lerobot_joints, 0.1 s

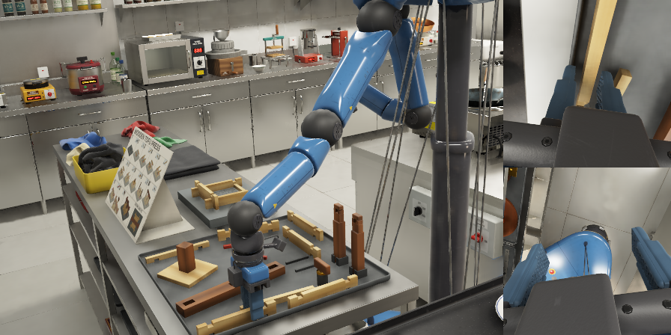R joints 20 -21 140 0 -104 -1, 324 -301 161, 24 -8 -97, -32 -95 0, 94. L joints 67 45 29 0 -74 -22, 305 746 31, -1 0 -100, 71 -71 0, 26. Torso joints 794. Base. Camera -71 1766 719, 31 -90 -31, -95 -30 -7
{"right_j1.pos": 19.7, "right_j2.pos": -20.8, "right_j3.pos": 139.5, "right_j4.pos": 0.3, "right_j5.pos": -103.9, "right_j6.pos": -0.8, "right_grip.pos": 100, "left_j1.pos": 66.9, "left_j2.pos": 45.1, "left_j3.pos": 28.7, "left_j4.pos": -0.3, "left_j5.pos": -74.2, "left_j6.pos": -21.9, "left_grip.pos": 28, "t1.pos": 794.5, "forward.pos": 0.0, "left.pos": 0.0, "turn_left.pos": 0.0}

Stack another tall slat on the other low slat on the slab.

{"right_j1.pos": 19.6, "right_j2.pos": -20.8, "right_j3.pos": 139.6, "right_j4.pos": 0.3, "right_j5.pos": -103.9, "right_j6.pos": -0.8, "right_grip.pos": 100, "left_j1.pos": 67.0, "left_j2.pos": 45.2, "left_j3.pos": 28.5, "left_j4.pos": -0.3, "left_j5.pos": -74.0, "left_j6.pos": -22.0, "left_grip.pos": 0, "t1.pos": 794.5, "forward.pos": 0.0, "left.pos": 0.1, "turn_left.pos": 0.0}
